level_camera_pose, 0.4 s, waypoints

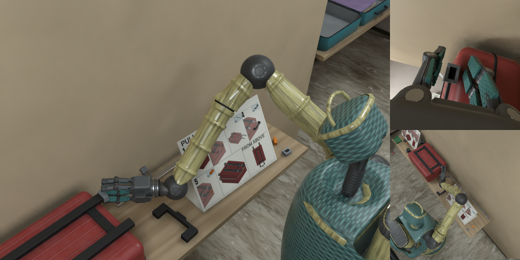R -286 1213 996, -100 -1 -7, -1 100 -1, 47. Camera 1412, 1 68 73, 100 -1 0
R429803499400499493499600499047

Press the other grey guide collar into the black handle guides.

R430803499400500492500600499046
